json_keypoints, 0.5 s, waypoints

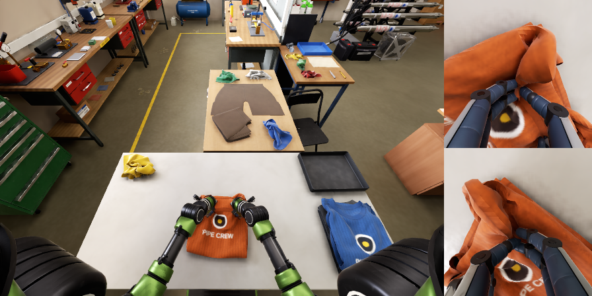R 399 -74 44, 13 9 -99, -78 -60 -16, 0, tips 0 -3 145, 12 5 148, -12 -1 144. L 414 58 32, 14 -9 -99, 78 -60 16, 1, tips 0 10 147, 12 -8 148, -12 -7 148. Base. Head 0 52. Camera 107 0 954, 62 0 -78, 0 -100 0
{"right": {"points": [383.4, -84.9, 162.3, 407.1, -67.5, 45.5, 391.4, -79.6, 42.2], "thumb": [0.0, -3.5, 144.6], "index": [11.5, 5.1, 147.7], "middle": [-11.5, -1.3, 144.5]}, "left": {"points": [397.4, 68.1, 150.6, 422.4, 51.6, 33.9, 406.3, 64.1, 30.5], "thumb": [0.0, 10.1, 146.9], "index": [11.5, -8.4, 147.7], "middle": [-11.5, -6.8, 147.6]}, "base": [0.0, 0.0, 0.000], "head": [0.001, 0.902]}

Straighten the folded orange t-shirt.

{"right": {"points": [402.9, -83.1, 189.3, 420.6, -69.1, 71.0, 404.9, -81.2, 68.9], "thumb": [0.0, 24.9, 125.5], "index": [11.5, -22.2, 131.7], "middle": [-11.5, -20.9, 132.0]}, "left": {"points": [415.9, 66.9, 178.9, 434.8, 52.9, 60.8, 419.0, 65.1, 58.6], "thumb": [0.0, -24.4, 124.6], "index": [11.5, 18.6, 132.7], "middle": [-11.5, 19.2, 132.9]}, "base": [0.1, 0.0, 0.000], "head": [0.000, 0.903]}
